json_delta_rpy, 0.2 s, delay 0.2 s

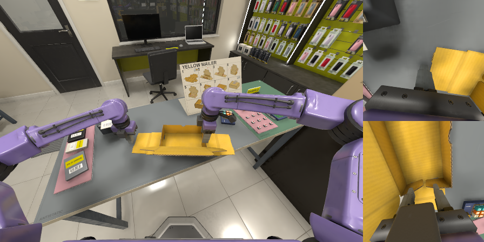R 477 -110 76, 0 1 -100, 100 -4 0, 50. L 490 259 19, 0 0 -100, -1 -100 0, 0. Base. Head 0 46. Camera 127 1 532, 70 0 -72, 0 -100 0

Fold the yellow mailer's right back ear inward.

{"right": {"grip": 0.54}, "left": {"position": {"x": -1.1, "y": -1.3, "z": -4.0}}}
